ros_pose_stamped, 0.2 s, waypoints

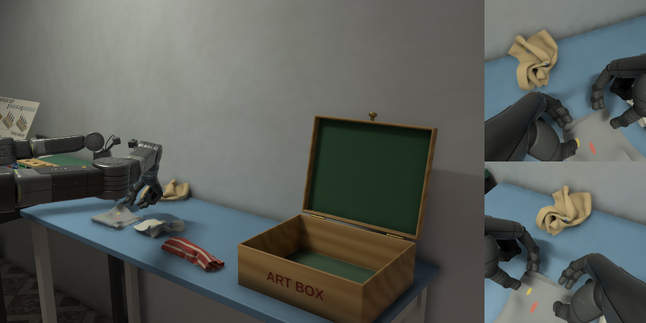R 664 -35 56, -39 44 -81, 91 7 -40, 26, tips 15 26 124, 24 67 125, 6 68 125, -10 40 66, -21 39 59. L 664 49 55, -40 -43 -81, -91 7 41, 27, tips 15 -26 124, 24 -67 125, 6 -68 125, -9 -41 66, -21 -39 60. Base. Camera -372 -1360 615, 75 62 -25, 64 -77 -1
right_pose: {position: {x: 0.6640, y: -0.0350, z: 0.0556}, orientation: {x: -0.682, y: -0.664, z: -0.012, w: 0.307}}
right_gripper: {position: 0.0265}
right_thumb: {thumb_x: 0.0149, thumb_y: 0.0260, thumb_z: 0.1244}
right_index: {index_x: 0.0236, index_y: 0.0673, index_z: 0.1252}
right_middle: {middle_x: 0.0063, middle_y: 0.0676, middle_z: 0.1251}
right_ring: {ring_x: -0.0098, ring_y: 0.0404, ring_z: 0.0656}
right_little: {little_x: -0.0214, little_y: 0.0387, little_z: 0.0594}
left_pose: {position: {x: 0.6643, y: 0.0486, z: 0.0546}, orientation: {x: 0.682, y: -0.663, z: 0.009, w: 0.309}}
left_gripper: {position: 0.0265}
left_thumb: {thumb_x: 0.0150, thumb_y: -0.0261, thumb_z: 0.1242}
left_index: {index_x: 0.0238, index_y: -0.0673, index_z: 0.1255}
left_middle: {middle_x: 0.0061, middle_y: -0.0679, middle_z: 0.1253}
left_ring: {ring_x: -0.0095, ring_y: -0.0406, ring_z: 0.0660}
left_little: {little_x: -0.0214, little_y: -0.0389, little_z: 0.0595}
base: {forward: 0.0000, left: 0.0000, turn_left: 0.000}

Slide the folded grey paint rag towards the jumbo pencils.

right_pose: {position: {x: 0.6604, y: -0.0350, z: 0.0802}, orientation: {x: -0.682, y: -0.664, z: -0.012, w: 0.307}}
right_gripper: {position: 0.0403}
right_thumb: {thumb_x: 0.0149, thumb_y: 0.0191, thumb_z: 0.1243}
right_index: {index_x: 0.0238, index_y: 0.0745, index_z: 0.1251}
right_middle: {middle_x: 0.0063, middle_y: 0.0746, middle_z: 0.1251}
right_ring: {ring_x: -0.0099, ring_y: 0.0405, ring_z: 0.0662}
right_little: {little_x: -0.0211, little_y: 0.0387, little_z: 0.0593}
left_pose: {position: {x: 0.6606, y: 0.0485, z: 0.0793}, orientation: {x: 0.682, y: -0.663, z: 0.009, w: 0.309}}
left_gripper: {position: 0.0400}
left_thumb: {thumb_x: 0.0150, thumb_y: -0.0193, thumb_z: 0.1241}
left_index: {index_x: 0.0238, index_y: -0.0742, index_z: 0.1253}
left_middle: {middle_x: 0.0061, middle_y: -0.0747, middle_z: 0.1252}
left_ring: {ring_x: -0.0095, ring_y: -0.0406, ring_z: 0.0662}
left_little: {little_x: -0.0211, little_y: -0.0389, little_z: 0.0601}
